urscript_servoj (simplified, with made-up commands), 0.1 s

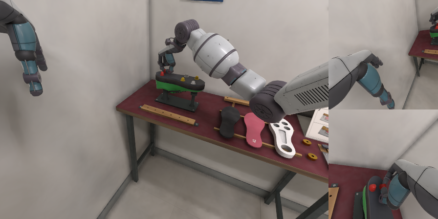R joints 44 22 -17 90 23 -81 13, 801 -249 158, -2 1 -100, 100 6 -2, 2, tips 23 41 133, 27 72 135, 9 55 80. L joints 34 30 -3 136 32 -115 26, 536 269 336, 0 0 -100, -100 0 0, 119, tips 21 13 152, 30 -130 154, 6 -130 154. Torso joints 554. Base. Camera 86 195 497, 69 -43 -58, -50 -86 4
right: servoj([0.7718, 0.3847, -0.2916, 1.5680, 0.3999, -1.4170, 0.2212])
right: rq_move(251)
right: set_thumb([0.023, 0.041, 0.133])
right: set_index([0.027, 0.072, 0.135])
right: set_middle([0.009, 0.055, 0.080])
left: servoj([0.5887, 0.5320, -0.0472, 2.3741, 0.5606, -2.0087, 0.4497])
left: rq_move(0)
left: set_thumb([0.021, 0.013, 0.152])
left: set_index([0.030, -0.130, 0.154])
left: set_middle([0.006, -0.130, 0.154])
set_torso([0.554])
set_base([0.000, 0.000, 0.0000])

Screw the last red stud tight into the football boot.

right: servoj([0.7632, 0.2989, -0.2998, 1.5905, 0.0682, -1.5464, 0.5983])
right: rq_move(255)
right: set_thumb([0.024, 0.046, 0.131])
right: set_index([0.028, 0.067, 0.133])
right: set_middle([0.009, 0.055, 0.079])
left: servoj([0.5903, 0.5320, -0.0485, 2.3716, 0.5597, -2.0076, 0.4490])
set_base([0.000, 0.000, 0.0004])
